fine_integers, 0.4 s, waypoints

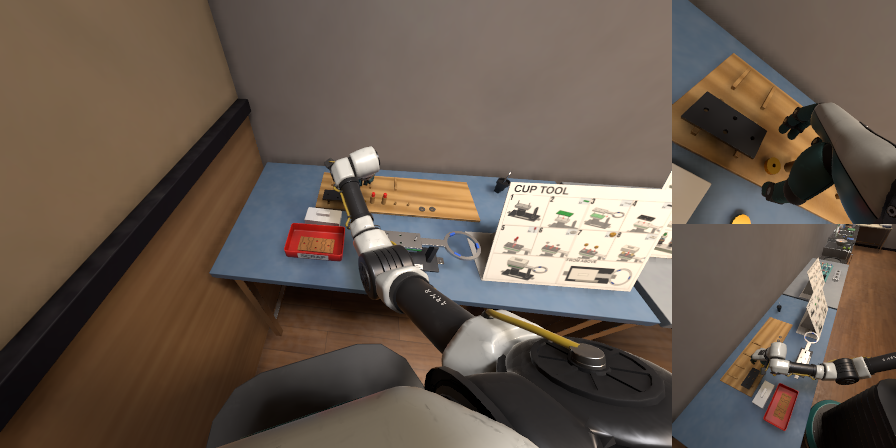R 660 -272 91, 0 0 -100, 92 -38 0, 66, tips 15 6 124, 24 87 125, 7 88 126, -10 40 66, -21 39 59. Base. Head -15 50. Camera 60 -33 663, 62 -16 -77, -26 -97 -1
65950,-27165,9103,26130,17415,69,6645,1493,602,12437,2425,8737,12516,661,8759,12562,-972,4045,6602,-2137,3876,5925,0,0,0,-2634,8723

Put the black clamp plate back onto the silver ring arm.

66631,-26481,8846,26130,17407,-32,6668,1497,611,12439,2422,8740,12513,659,8766,12560,-975,4051,6604,-2119,3867,5928,4794,5412,18,-2598,8744
